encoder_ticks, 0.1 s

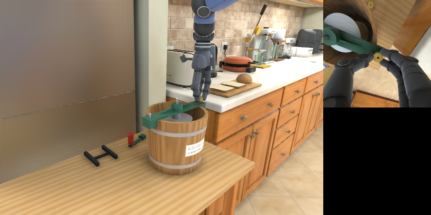R joints 0 137 -32 98 -51 43 -165, 475 -849 247, -1 1 -100, -10 -100 -1, 14, tips 0 -20 177, 15 17 178, -15 18 178. Torso joints 492. Base. Camera 290 38 513, 34 -88 -34, -93 -37 2
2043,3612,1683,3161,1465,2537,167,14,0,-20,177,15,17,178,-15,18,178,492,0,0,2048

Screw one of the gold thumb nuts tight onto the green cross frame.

2046,3608,1685,3160,1457,2536,192,0,0,-8,172,15,9,175,-15,7,174,492,0,0,2048
